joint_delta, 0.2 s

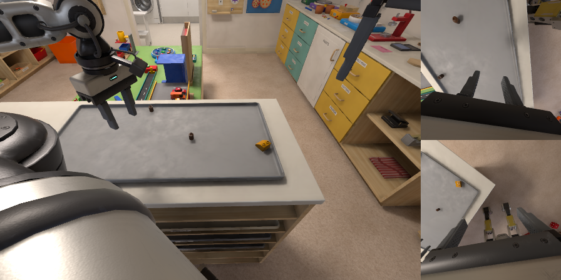R joints 125 10 -95 80 -56 97 -109, 403 8 317, 0 0 -100, 0 -100 0, 110. L joints 71 114 -66 129 -80 91 118, 233 440 148, -1 0 -100, -98 -21 1, 49. Torso joints 355. Base. Head 40 46. Camera 102 52 429, 53 45 -72, 64 -76 0

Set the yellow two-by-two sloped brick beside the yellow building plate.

L474390519496470500561500 E499500
